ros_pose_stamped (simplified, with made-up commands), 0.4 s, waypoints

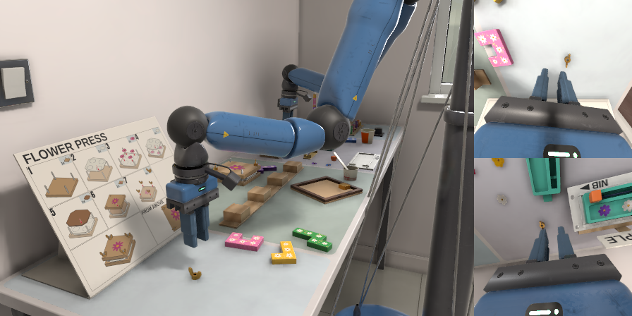R 546 -466 82, 6 1 -100, 2 100 1, 22. L 355 577 71, 0 -4 -100, 21 98 -4, 22. Base. Camera -58 1202 443, 44 -86 -27, -89 -45 -2
right_pose: {position: {x: 0.5457, y: -0.4663, z: 0.0825}, orientation: {x: 0.008, y: 0.999, z: 0.006, w: 0.031}}
right_gripper: {position: 0.0215}
left_pose: {position: {x: 0.3546, y: 0.5768, z: 0.0709}, orientation: {x: 0.108, y: 0.994, z: -0.019, w: 0.000}}
left_gripper: {position: 0.0220}
base: {forward: 0.0000, left: 0.0000, turn_left: 0.000}

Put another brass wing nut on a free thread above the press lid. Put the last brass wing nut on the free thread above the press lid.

right_pose: {position: {x: 0.5542, y: -0.4946, z: 0.0573}, orientation: {x: -0.013, y: 1.000, z: -0.001, w: 0.003}}
left_pose: {position: {x: 0.3404, y: 0.6080, z: 0.0569}, orientation: {x: 0.079, y: 0.997, z: -0.002, w: 0.001}}
